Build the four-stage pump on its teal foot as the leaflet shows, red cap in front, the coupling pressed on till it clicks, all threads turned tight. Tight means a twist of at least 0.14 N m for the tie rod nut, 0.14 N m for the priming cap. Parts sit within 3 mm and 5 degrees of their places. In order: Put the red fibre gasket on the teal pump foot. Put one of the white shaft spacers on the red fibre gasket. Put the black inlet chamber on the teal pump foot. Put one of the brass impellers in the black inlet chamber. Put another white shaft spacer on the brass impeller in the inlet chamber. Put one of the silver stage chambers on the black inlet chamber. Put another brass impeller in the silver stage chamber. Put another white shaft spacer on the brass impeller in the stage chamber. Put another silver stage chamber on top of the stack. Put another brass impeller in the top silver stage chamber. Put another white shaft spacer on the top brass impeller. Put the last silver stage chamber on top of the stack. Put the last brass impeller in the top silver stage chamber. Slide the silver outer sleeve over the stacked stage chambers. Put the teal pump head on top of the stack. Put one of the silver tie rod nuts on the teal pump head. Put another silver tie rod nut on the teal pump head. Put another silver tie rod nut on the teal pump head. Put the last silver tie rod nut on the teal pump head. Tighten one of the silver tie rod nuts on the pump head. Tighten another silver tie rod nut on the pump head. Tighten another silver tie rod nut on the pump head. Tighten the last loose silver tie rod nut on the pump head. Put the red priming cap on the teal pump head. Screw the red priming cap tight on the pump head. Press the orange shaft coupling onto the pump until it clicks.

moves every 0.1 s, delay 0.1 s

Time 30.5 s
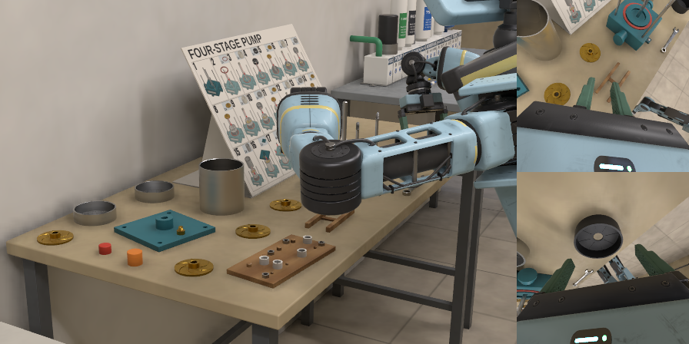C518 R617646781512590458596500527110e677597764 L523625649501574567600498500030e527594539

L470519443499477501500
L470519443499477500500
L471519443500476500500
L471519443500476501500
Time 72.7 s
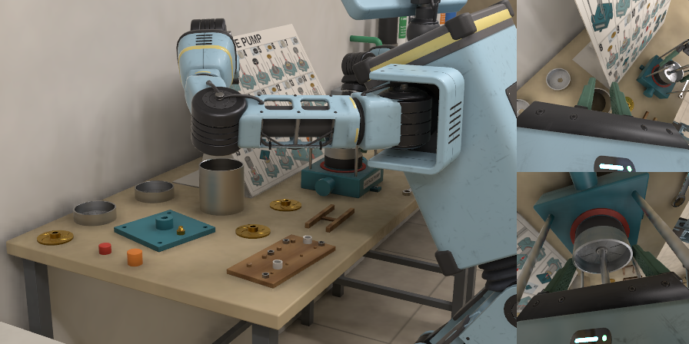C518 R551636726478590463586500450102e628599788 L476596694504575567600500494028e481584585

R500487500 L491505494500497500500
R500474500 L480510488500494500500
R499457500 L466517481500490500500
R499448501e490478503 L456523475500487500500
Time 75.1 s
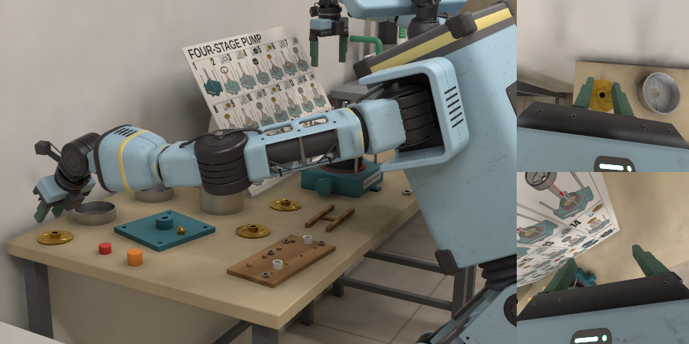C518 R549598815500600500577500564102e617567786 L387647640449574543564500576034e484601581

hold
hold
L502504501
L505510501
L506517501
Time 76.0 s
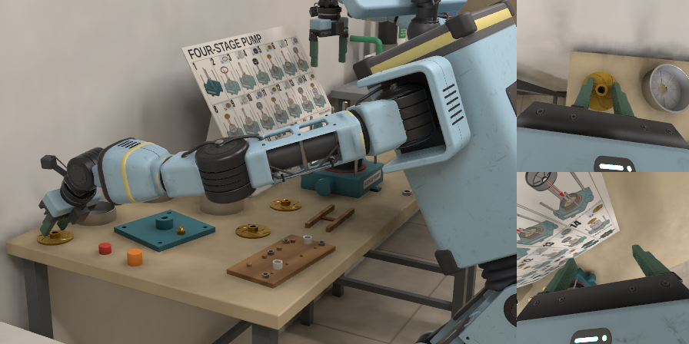C518 R549598815500600500577500564102e617567786 L389656640449574543564500577034e485605580

hold
hold
L500499500
L501493500
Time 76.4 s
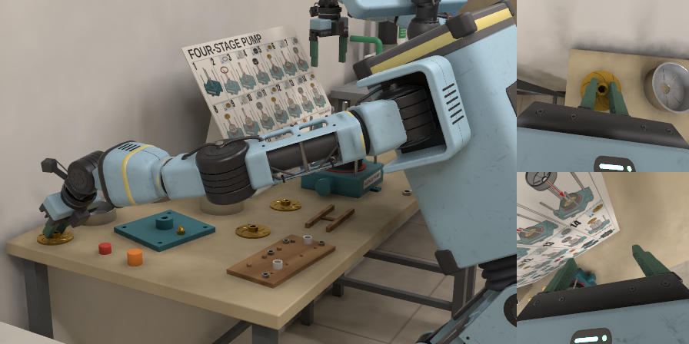C518 R549598815500600500577500564102e617567786 L389657640449574543564500577022e485605580

L503485502
L513476508500503500500
L526472515500507500500
L539471522500511500500
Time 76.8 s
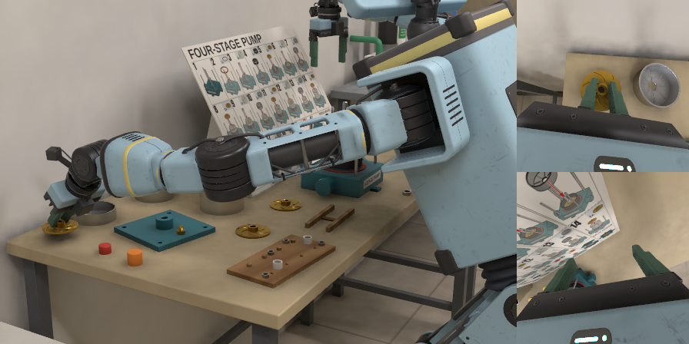C518 R549598815500600500577500564102e617567786 L393649642450574544567500574022e485603577

L548473527500514500500
L552473529500515499500
L553472530501515499500
L553473530501515500500
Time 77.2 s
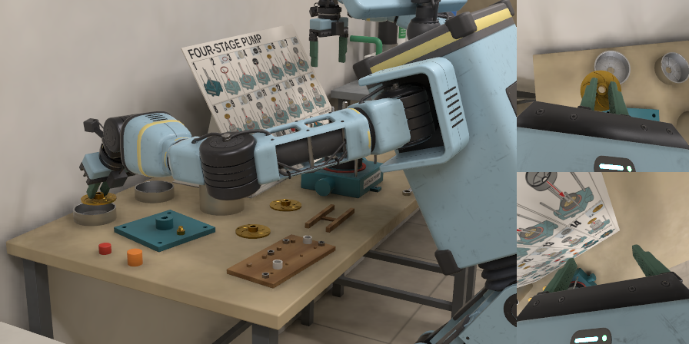C518 R549598815500600500577500564102e617567786 L411639652459575552579501562022e487598567

L554475529500514500500
L555476529500515499500
L555477529500515499500e498492501
L555479529501515499500e497492504
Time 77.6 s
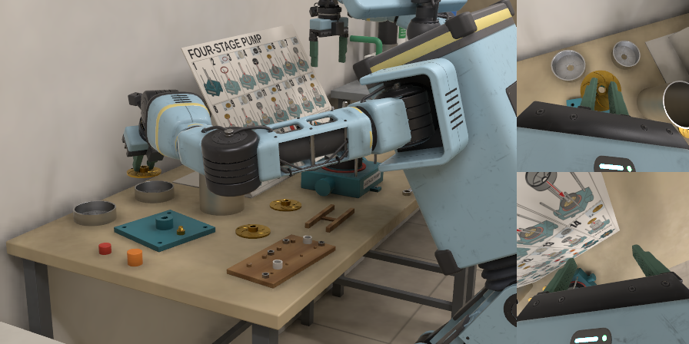C518 R549598815500600500577500564102e617567786 L438627667473575561591500540022e488596565

L557480529500515500500
L557481529500515500500
L558483528500514499500
L558484527501514499500
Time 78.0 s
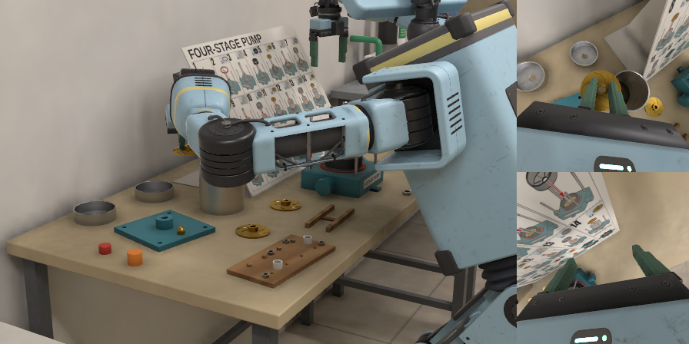C518 R549598815500600500577500564102e617567786 L463619679487575565598500520022e486593568

L558484527501515500500e493494523
L558485527500515500500e493492526
L558485526500514500500e493493530
L558485526500514499500e494494534
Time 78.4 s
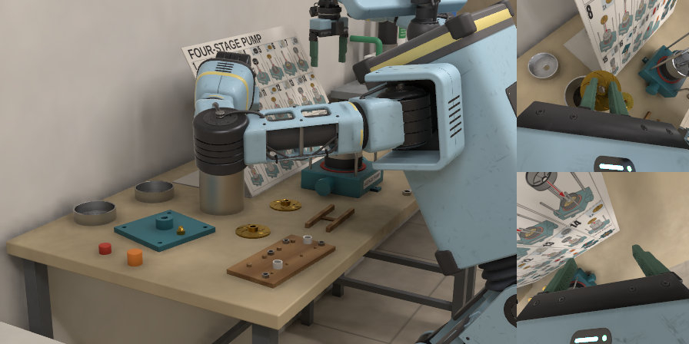C518 R549597815500600500577500564102e617567786 L489612691501574567600500498022e483591578

L558486526500515499500e495494537
L557484526501515500500e498491542
L558486525500514500500e500490544
L557485526500514500500
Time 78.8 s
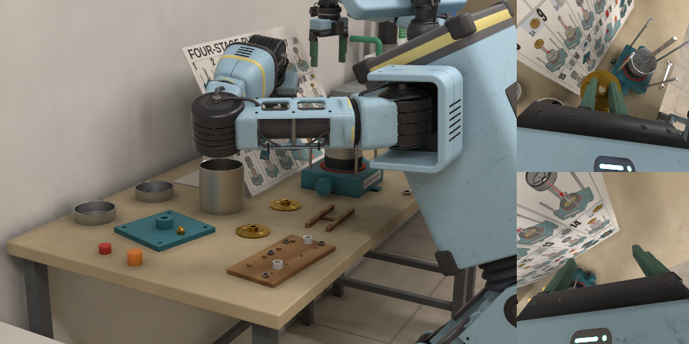C518 R549598815500600500577500564102e617567786 L514606703516575565597500475022e480587595

L556486525500514500500
L553486523501513499500
L548487520501512499500
L534491515500509500500
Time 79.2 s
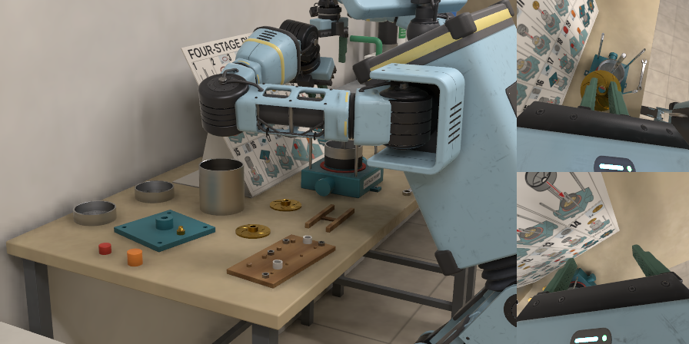C518 R549598815500600500577500564102e617567786 L539600714530575560590500456022e483583616

L521494509500505500500
L509497504
hold
hold
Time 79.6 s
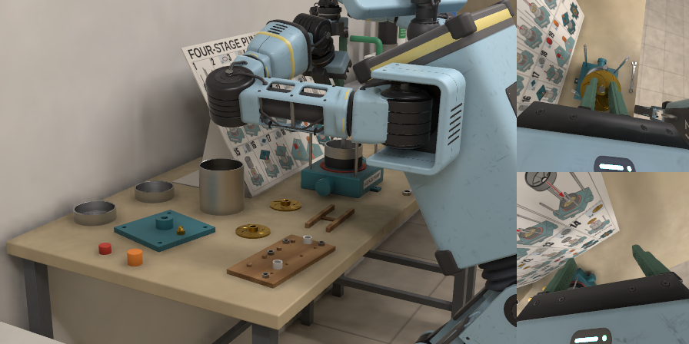C518 R549598815500600500577500564102e617567786 L547598717533575557587500450022e486581625

hold
hold
L504501505
L508502512
L513504521501500500500
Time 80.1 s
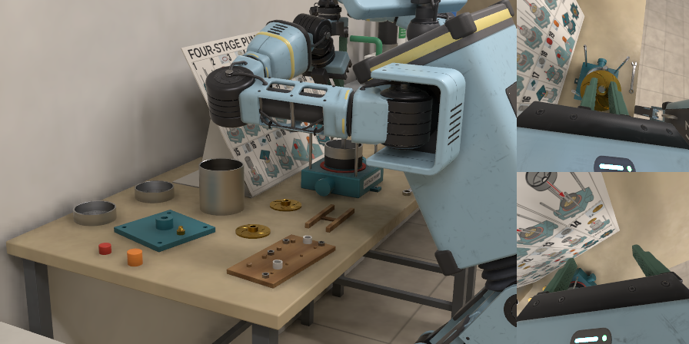C518 R549598815500600500577500564102e617567786 L547598718534575558587500450022e486581626

L517506526
L514508521
L508510512
L503513505e502503504
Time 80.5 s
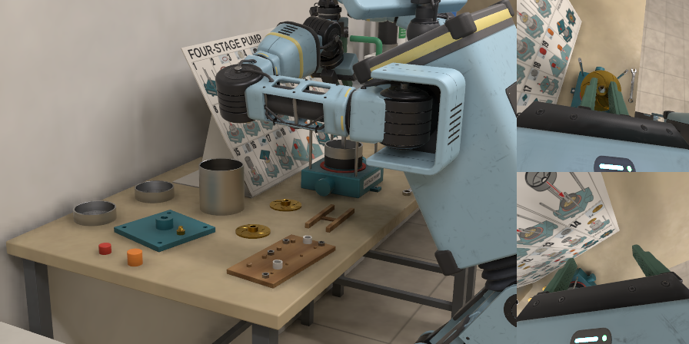C518 R549598815500600500577500564102e617567786 L553601728534574558587500450022e491582636

L501517501
L500526499
L500537500
L500547500
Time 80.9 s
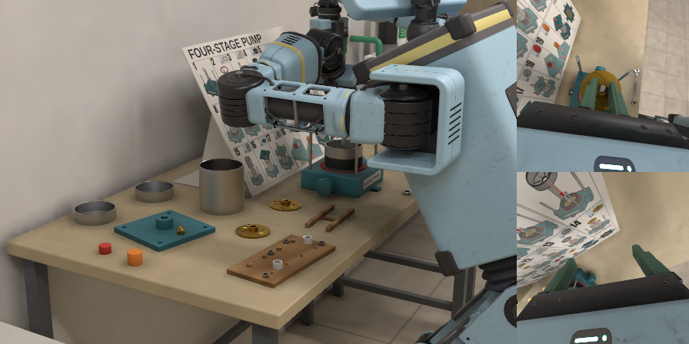C518 R549598815500600500577500564102e617567786 L554609729533574558587500450022e491586636

L500550499
L500541500
L501529500
L500518500
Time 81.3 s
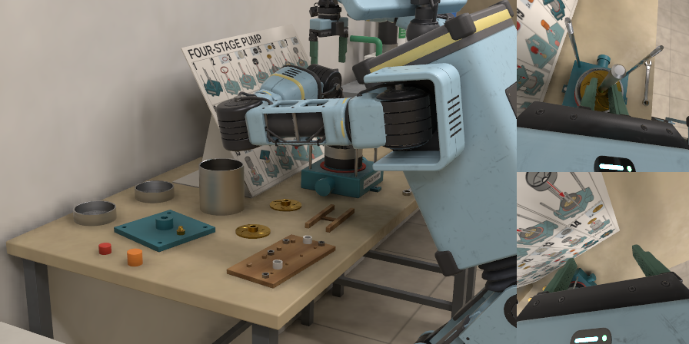C518 R549598815500600500577500564102e617567786 L554629729534574558587500450022e491598635

L500511499
L500505500
hold
hold
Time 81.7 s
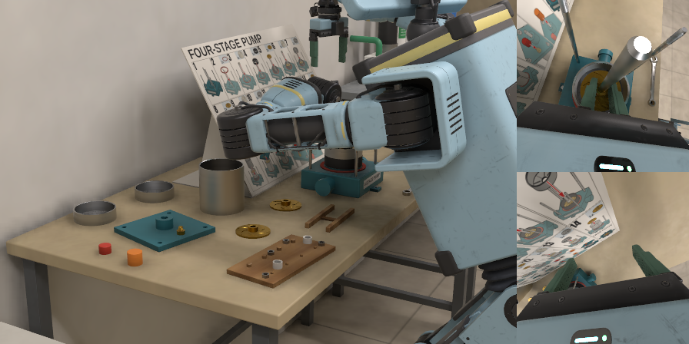C518 R549598815500600500577500564102e617567786 L554635729533574559587500450022e491601634

L500501500500500500510
L500501500500500500509
hold
hold
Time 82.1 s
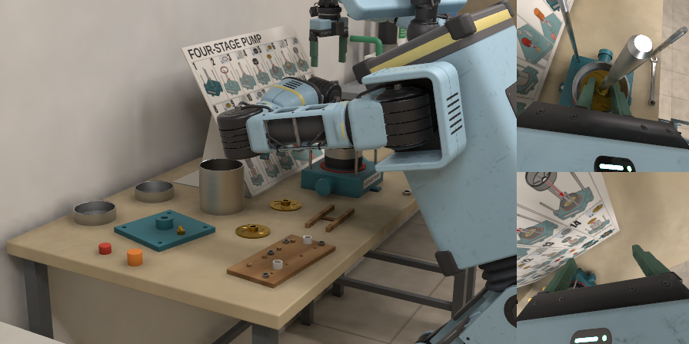C518 R549598815500600500577500564102e617567786 L554635729533574559587500450031e491601634

L499497497
L496492493e495491494
L491481486
L486469476
